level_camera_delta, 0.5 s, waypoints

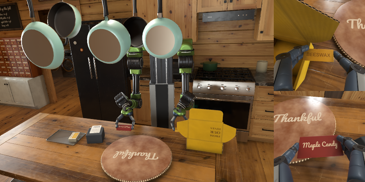R -145 772 1338, -19 69 -70, -98 -9 18, 101, tips 0 -60 145, 12 54 147, -12 61 146. L 250 766 1255, -5 79 -61, -98 8 18, 69, tips 0 44 145, 12 -35 146, -12 -47 147. Base. Camera 1818, -2 35 94, 100 7 0

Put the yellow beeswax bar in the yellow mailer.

R499500501500500500485t500508501i500499500m500489501 L499500501500499499485t500494500i500500500m500509500 B495590544
